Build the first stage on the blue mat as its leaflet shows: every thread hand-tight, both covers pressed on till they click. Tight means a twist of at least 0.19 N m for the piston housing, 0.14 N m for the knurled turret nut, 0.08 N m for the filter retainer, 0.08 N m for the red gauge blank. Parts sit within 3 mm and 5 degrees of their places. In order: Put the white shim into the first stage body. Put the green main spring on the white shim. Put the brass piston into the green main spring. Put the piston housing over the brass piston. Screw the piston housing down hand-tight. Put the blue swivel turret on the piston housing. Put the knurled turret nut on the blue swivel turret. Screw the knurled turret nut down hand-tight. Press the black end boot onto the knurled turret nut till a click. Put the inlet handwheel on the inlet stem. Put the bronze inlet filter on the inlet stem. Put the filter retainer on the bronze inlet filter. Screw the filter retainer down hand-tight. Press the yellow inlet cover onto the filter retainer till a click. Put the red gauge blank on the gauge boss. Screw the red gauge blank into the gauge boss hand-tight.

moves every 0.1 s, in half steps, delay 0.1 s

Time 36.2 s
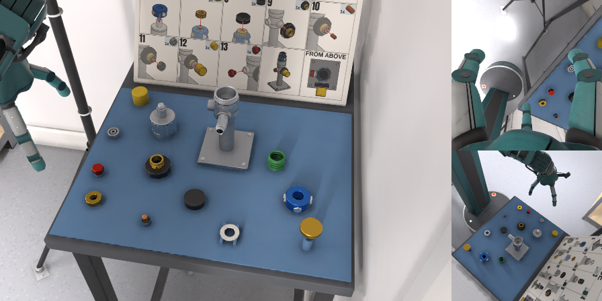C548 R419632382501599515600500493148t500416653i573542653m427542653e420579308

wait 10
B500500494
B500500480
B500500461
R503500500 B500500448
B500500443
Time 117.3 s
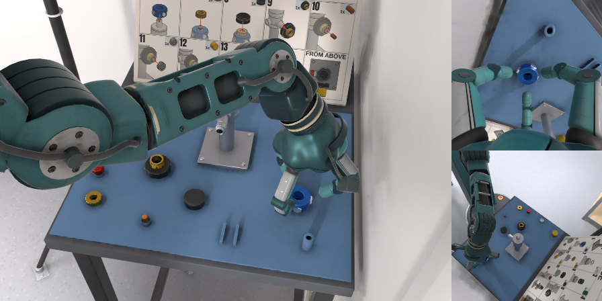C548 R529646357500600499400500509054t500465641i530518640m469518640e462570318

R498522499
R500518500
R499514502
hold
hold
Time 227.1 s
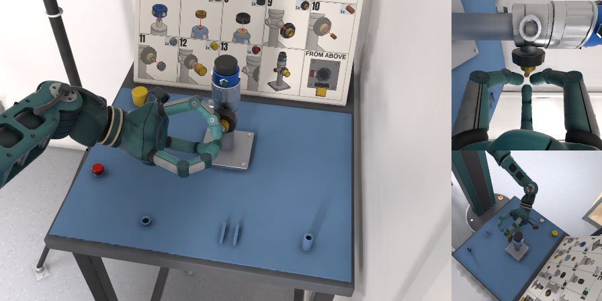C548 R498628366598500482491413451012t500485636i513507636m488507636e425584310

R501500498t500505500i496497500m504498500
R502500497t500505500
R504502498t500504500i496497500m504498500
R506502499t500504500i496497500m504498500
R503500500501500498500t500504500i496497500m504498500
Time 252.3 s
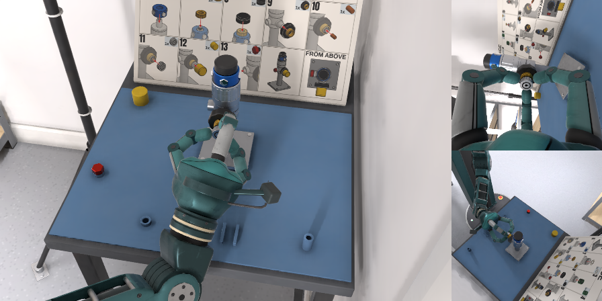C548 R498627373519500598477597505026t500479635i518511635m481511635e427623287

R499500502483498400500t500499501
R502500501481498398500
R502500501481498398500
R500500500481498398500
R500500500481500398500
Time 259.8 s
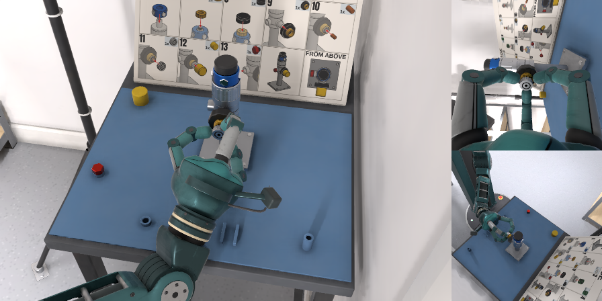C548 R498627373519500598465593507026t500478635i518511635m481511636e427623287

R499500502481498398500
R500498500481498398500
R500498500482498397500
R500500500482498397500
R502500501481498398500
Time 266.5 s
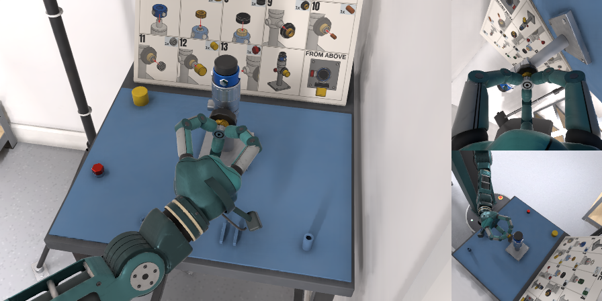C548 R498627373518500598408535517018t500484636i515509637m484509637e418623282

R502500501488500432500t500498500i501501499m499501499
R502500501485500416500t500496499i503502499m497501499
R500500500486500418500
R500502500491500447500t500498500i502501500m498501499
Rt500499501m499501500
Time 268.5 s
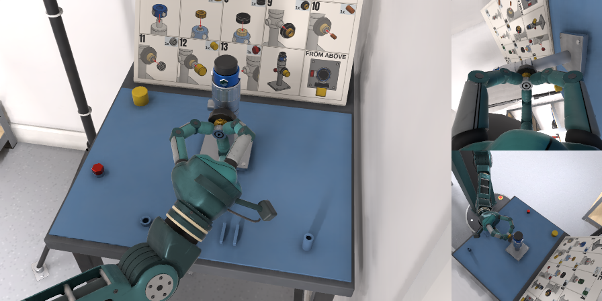C548 R498627373518500598423563514017t500484636i513508636m484509636e421623284

R501500498508500547500t500510494i487492490
R501498498505500529500t500511493i485492489m516491488
R500498500502500514500t500511492i484491488m518490487
R500498500501500506500i484491487m518490486
Rt500511492m518491486
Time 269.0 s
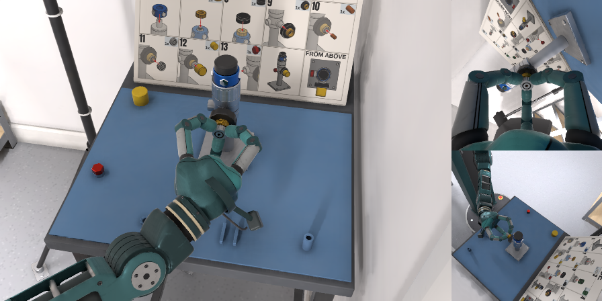C548 R498627373518500598408535516016t500484636i513508636m484509636e418623282

Rm518491486
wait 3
Rt500509494i487493491m514493490
Rt500503498i495497497m505497497
Rt500499500i501500500m500500501
R500500500498500493500t500498500m499501500
R498500499493500464500t500497500i501501500m498501500
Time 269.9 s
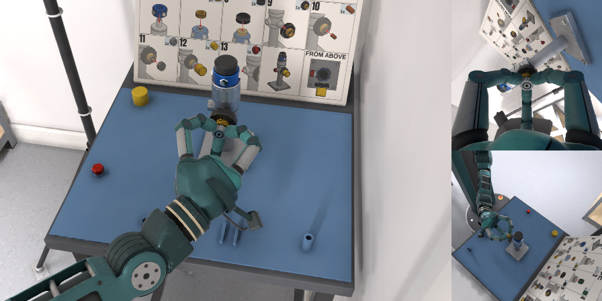C548 R498627373518500598408535516018t500484636i515509637m484509637e418623282

R500500500488500432500t500497500i501501499m498501499
R500502500486500415500t500496500i504502499m496502499
R500502500486500418500i504503499m498501500
R500502500493500448500i503502500
Rt500499500
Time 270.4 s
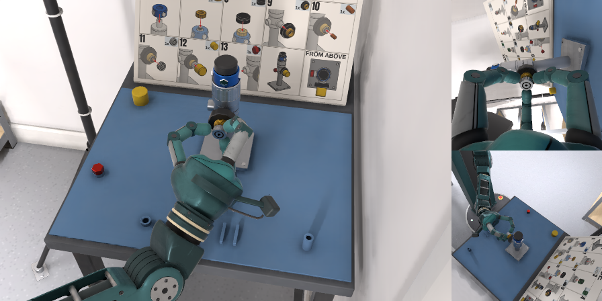C548 R499627373518500598446584510028t500478636i519511636m480511636e424623286

hold
hold
Rt500505500i496498500m504497500
hold
Ri496498500m505497500
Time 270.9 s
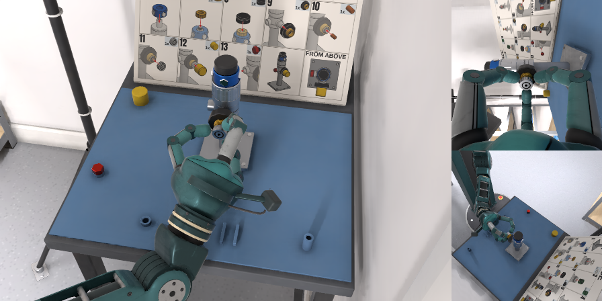C548 R498627373518500598449585510027t500479636i519511636m481511637e425623286

R500500500499500502500t500501500i496498500m502499499
Rt500498500i496498500m500500499
R500500500500500503500i496498500
R500500500503500510500t500502499i498499499m504498498
R500498500505500519500t500507496i493496494m510494494
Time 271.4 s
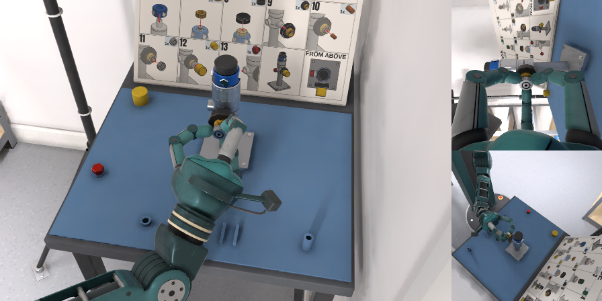C548 R498627373518500598447584510020t500481636i514508637m483510637e424623286

R500498500507500539500t500509495i491495492m512493492
R500498500509500556500t500505497i493496495m509495494
R500498497510500564500t500505497i492495494m511494493
R500498497512500563500t500507496i490494493m512493492
R501500498508500547500t500508495i488493491m514492490
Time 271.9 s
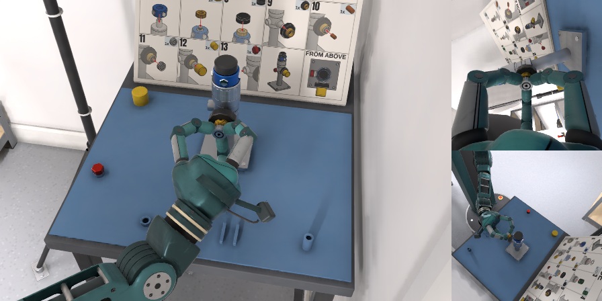C548 R498627373518500598420558514016t500484635i513508635m485509636e420623283

R501498498505500529500t500509494i487492490m515492489
R500498497502502514500t500510494i485492489m517491487
R500498497501502508500
R500498497500500503500m517491487
Rt500509494m517491487
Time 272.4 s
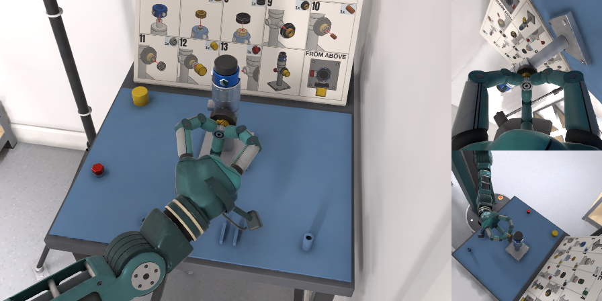C548 R498627373518500598407534517015t500485635i513508635m485509636e418623282

Ri485492488m517491487
hold
Rt500507496i488494492m514493491
Rt500502498i496498497m505497497
Rt500499500i500500501m500500501
Rt500499500i501500500m499501500
R500500500500500497500t500498500i501500500
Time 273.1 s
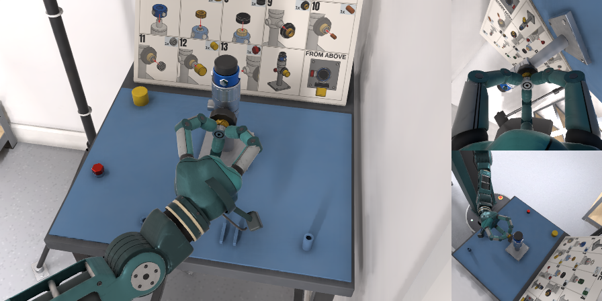C548 R498627373518500598408534517018t500484635i515509637m484509637e418623282

Rt500497500i501501499m498501499
Rt500494500i505503499m496503499
Ri506503499m495503499
Rt500496501i504502500m498501500
R498500499t500497501i502501501m499501501
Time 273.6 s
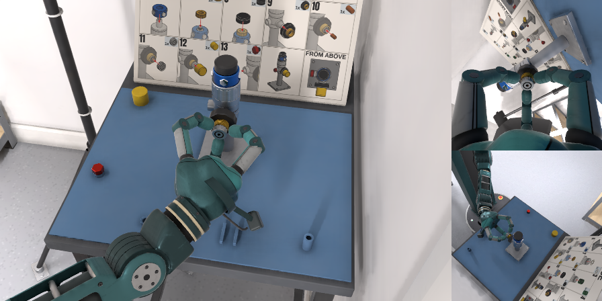C548 R498627373518500598408535517031t500477636i520512635m479512636e418623282

R497500488t500495501i504502501m497502501
R493500477498500499500
R479494468493496489500
R464486469489490479500
R448480482482480465500
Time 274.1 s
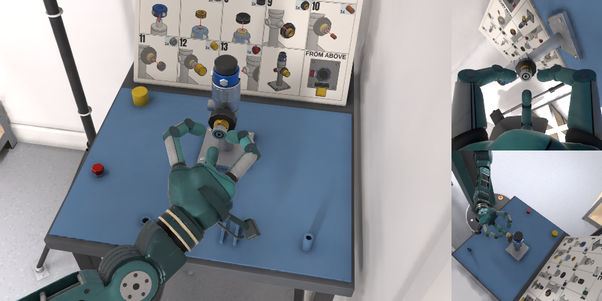C548 R495626368516503599410541514039t500472637i524514637m476514637e415623280

R438478497475472457500
R440482511472466455500
R445484521470462454500
R451484530472458455500
R456488536472456458500
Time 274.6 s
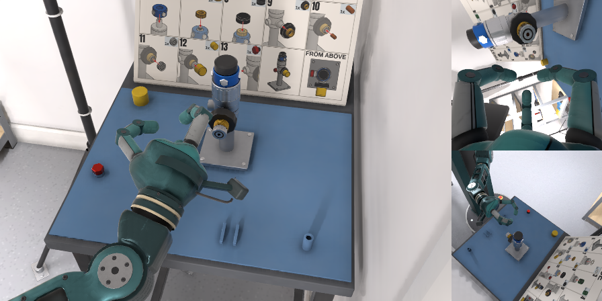C548 R479622369493524597434572477039t500472637i524514637m476514637e412623279

R461490543474454459500
R464490545474454459500
R467490551473454460500
R469492555470454461500
R471496559467454464500
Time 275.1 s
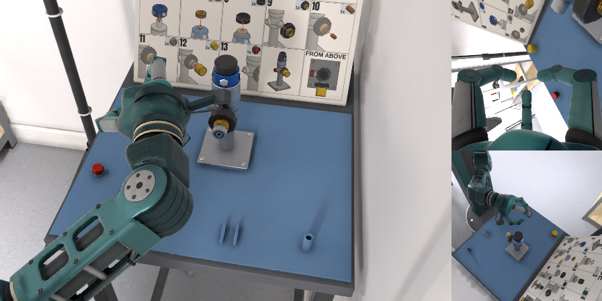C548 R467620383469558575487576436039t500472637i524514637m476514637e432622292

R474498561467454464500
R476500565467456464500
R478504567467458464500
R479508568466458463500
R482512568466458463500
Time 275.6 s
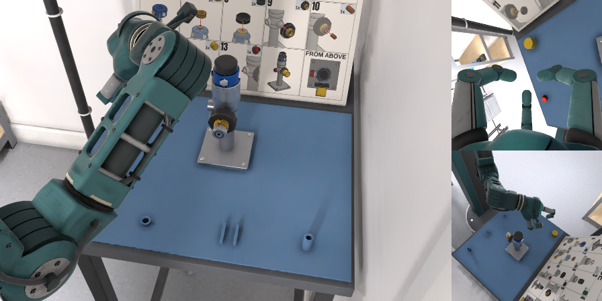C548 R462622397469585543534552421039t500472637i524514637m476514637e446613312

R487518568466460463500
R488524567467462464500
R491532559473468466500
R493538551478472470500
R497542533485480478500
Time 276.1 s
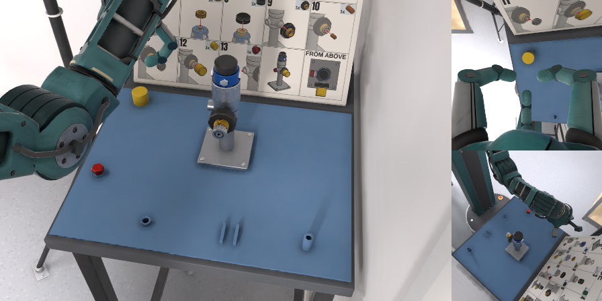C548 R459629413491599507571511431039t500472637i524514637m476514637e448594339

R499540517491490485500
R499530507
R500516503
R500508500500500500500
hold
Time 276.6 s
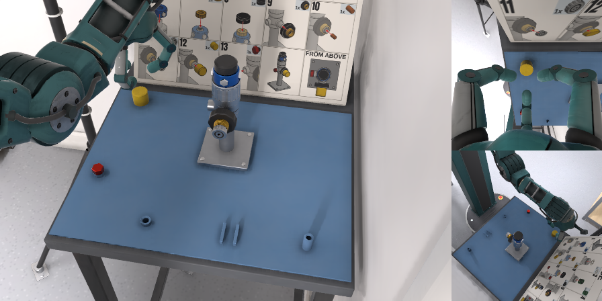C548 R459637417500600501576500435039t500472637i524514637m476514637e446588346

hold
hold
R500504500
R500516500e500518500
R500528500e500534500
R500532500e500536500
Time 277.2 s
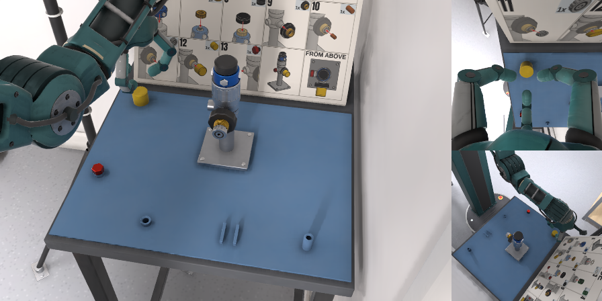C548 R459640417500600500576500436039t500472637i524514637m476514637e446589346

R502520501e500522500
hold
hold
hold
hold
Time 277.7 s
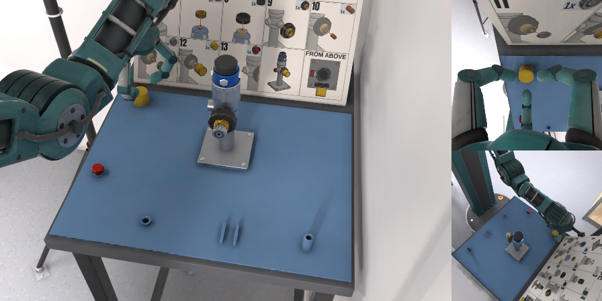C548 R459643417500600500576500436039t500472637i524514637m476514637e446594346

R498512499
R498522496
R498526496
R498522499
R498518499
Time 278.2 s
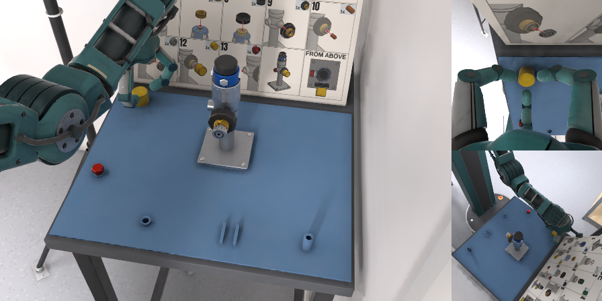C548 R459648417500600500576500436039t500472637i524514637m476514637e446595345

R498514499
R500508500
hold
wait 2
Rt500506500i496497500m505497500
hold
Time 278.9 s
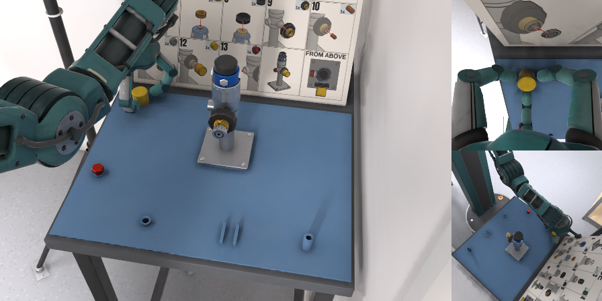C548 R459650416500600500576500436039t500472637i524514637m476514637e446596345

Rt500506500i496497500
Ri496497500m505497500
Rt500502500i495497500m505497500
Rt500497500i500500499m502499500
Rt500501498i497498497m503498497
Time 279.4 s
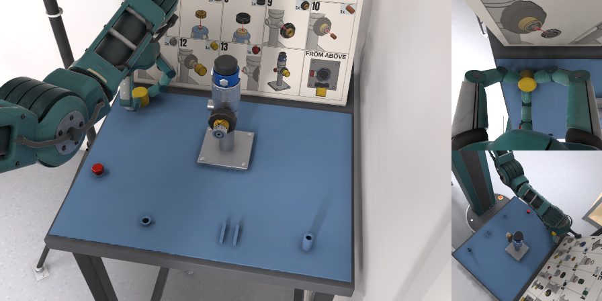C548 R459650416500600500576500436026t500479637i519511637m482510638e446596345

Rt500504497i493496495m506496495
Rt500504498i495497497m504497496
Rt500503498i495497497m504497497
R500500500t500503498i494497497m505497497
hold
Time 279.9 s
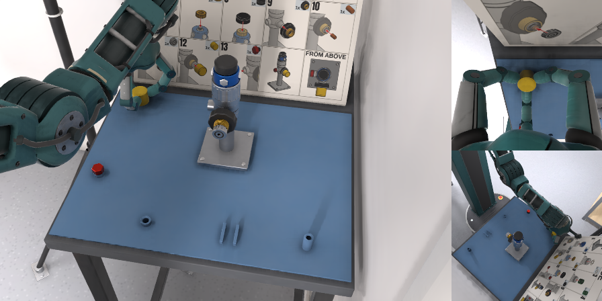C548 R459650416500600500576500436025t500478636i519511636m483510636e446596345

hold
R500486500t500504498i493496497m506497497
R501470498t500508496i489494493m510494494
R504452488505498509500t500509495i488493492m511493492
R508440473512496520500
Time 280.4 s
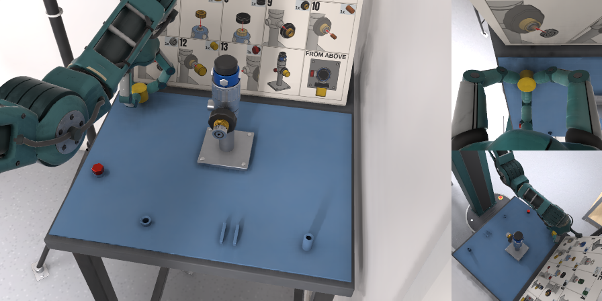C548 R459646416499600501577501436024t500479635i518511636m483510636e447596344

R517438450525498533500i486492491m512493492
R521444428538502543500t500510494i485491489m514492490
R522458411546508544500t500511493i483490488m516491489
R519470405550514540500t500512493i482490487m517490488
R519480405552522534500
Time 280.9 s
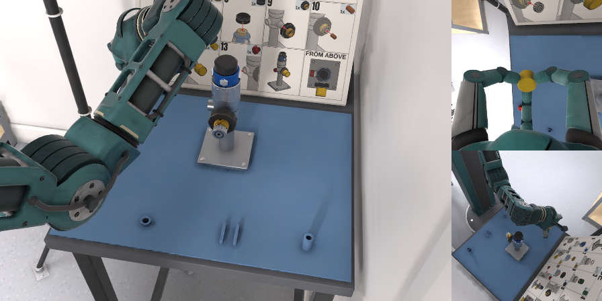C548 R462632402472592528570539441024t500479635i518511636m483510636e453608327

R519486408555528531500
R524492412554534525500
R530496414552538521500
R537500417552540518500
R544502425550544514500
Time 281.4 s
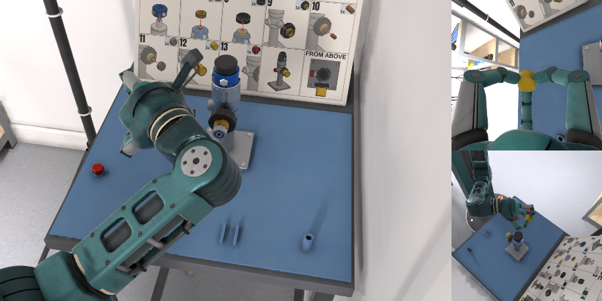C548 R468627379467558575541580456024t500479635i518511636m483510636e440626296

R552504434550546511500
R562506444547546509500
R574508461545546508500
R581510478542544505500
R572512496530534504500
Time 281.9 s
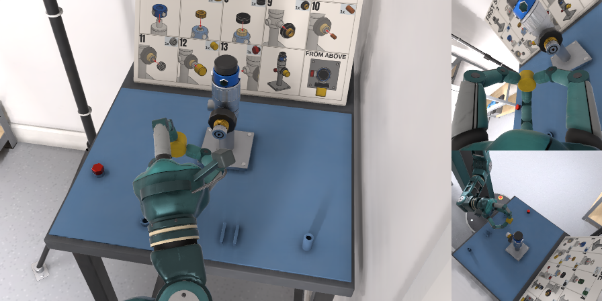C548 R486626363503512599520597488024t500479635i518511636m483510636e426629284

R552508508516522502500
R530504514507512501500t500510493i484491488m515492489
R513502510503506500500t500508495i487493491m512494492
R503500505
hold
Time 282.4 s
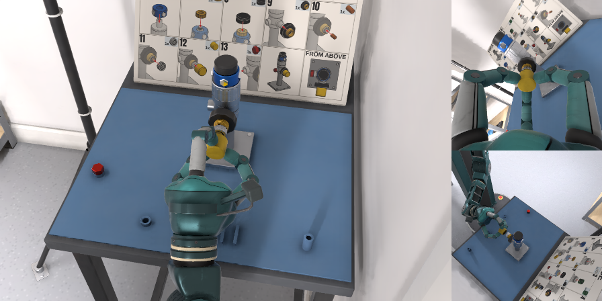C548 R496627365517500598518598497024t500479635i518511636m483510636e429629286

hold
hold
R501502511
R502502520
R503500522
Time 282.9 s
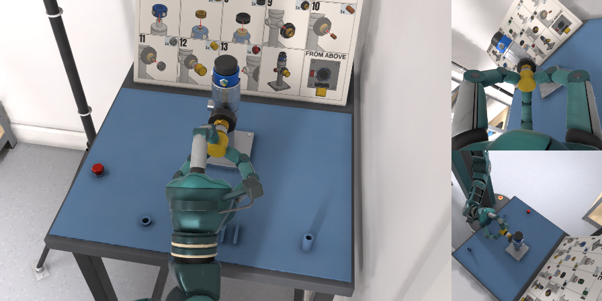C548 R497627367518500598517598497024t500479635i518511636m483510636e429629286

R502500520
R503500515
R503500515
R502500517
R502500517
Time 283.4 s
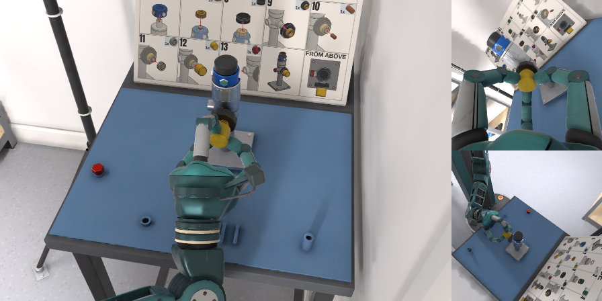C548 R498627372518500598517598497024t500479635i518511636m483510636e432628288

R503500515
R503500512
R503500510499500502500i486492491m512493492
Rt500510495i484492489m514492491
R503502505t500511494i483491488m516491489
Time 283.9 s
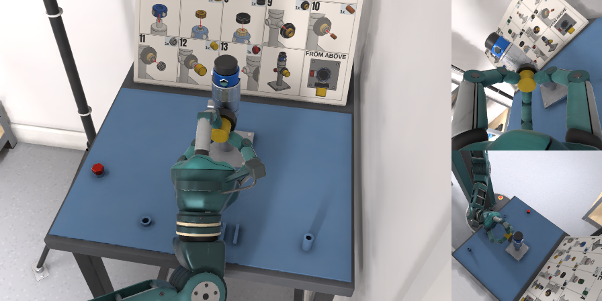C548 R498627373518500598517599497024t500479635i518511635m483510636e433628289

R502502501t500512493i482490487m517491488
R501502498m517491488
R500502497m517491488
R500502497
hold
R500502497
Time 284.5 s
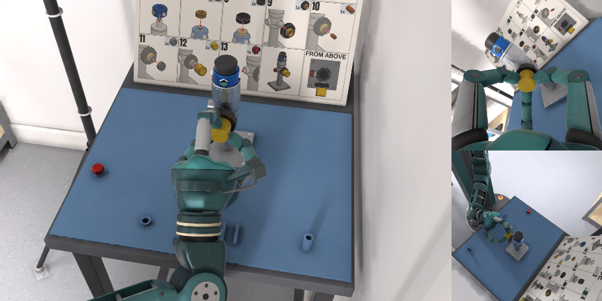C548 R498627373517501598517598496024t500479635i518511636m483510636e433628289

hold
Rt500509494i486492490m513493491
Rt500503498i495497497m505497497
R500502500t500499500i501500500m499500500
R500502500500500497500t500499500
Rt500498500i502501500m498501500
Rt500498500i502501500m498501500
Rt500495500i505503500m494504500
Rt500494501i504502500
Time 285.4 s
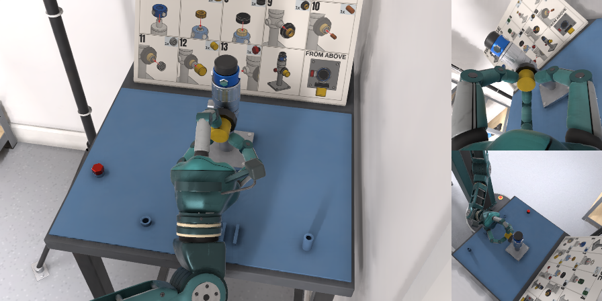C548 R498627373518501598518598496030t500476636i521512636m481511636e433628289

R500498500t500496500
R500498497t500499500
R499498489
R495500481
R492500478497500498500
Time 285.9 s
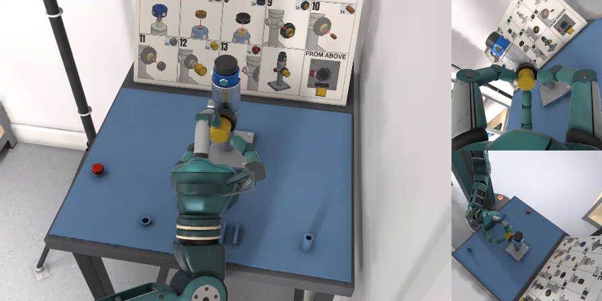C548 R498627372518501598518598496039t500471636i524514636m476514636e432628288

R489500481492498494500
R477500484480494487500
R463500486465488483500
R453500491453484486500
R448502497443482491500
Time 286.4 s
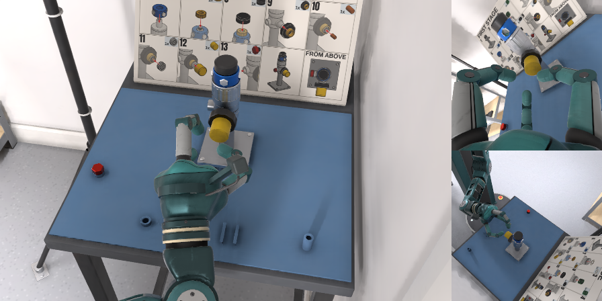C548 R491628367512518598529593479039t500472636i524514636m476514636e427629285

R446502503438480497500
R445504508438478502500
R444506509436482503500
R442508513435488505500
R436510513435494505500
